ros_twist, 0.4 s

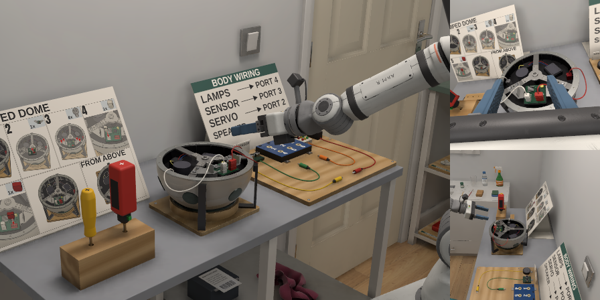R 490 261 247, 85 37 -37, 32 -93 -18, 66. Base. Camera -699 1090 795, 77 -50 -38, -53 -84 3

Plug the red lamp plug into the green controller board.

finished: true
